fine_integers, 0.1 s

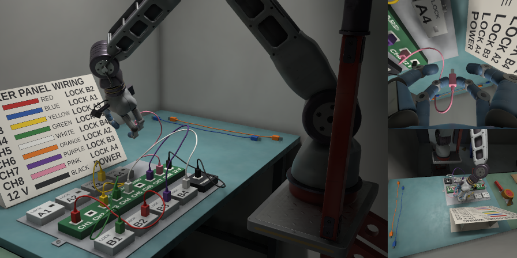R 858 37 125, 9 -45 -89, 97 -16 18, 46, tips 18 -30 130, 18 31 129, -18 14 145, -18 -13 145. Base. Camera 50 986 533, 50 -81 -31, -85 -53 1
85754,3705,12473,21019,17070,-3053,4563,1833,-3047,12997,1842,3116,12902,-1842,1351,14467,-1842,-1342,14491,0,0,0

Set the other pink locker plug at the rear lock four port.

84880,7928,9979,19623,19207,-4490,4576,1840,-2973,12973,1842,3109,12911,-1842,132,13948,-1842,-99,13956,-1,-4,-2
